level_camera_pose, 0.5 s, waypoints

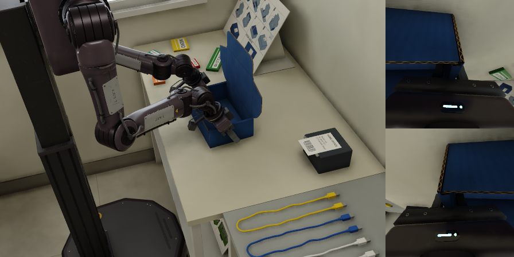R 61 1074 1217, 48 88 6, -32 11 94, 26. L -20 1074 1462, 41 87 25, -34 -11 93, 26. Base. Camera 1099, -5 64 76, 100 8 0
R515768554548588506468511594026 L495768616541587525466489593026 B500500500

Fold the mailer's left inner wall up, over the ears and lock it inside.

R516768556548587515467502594026 L496768614547587517467499595026
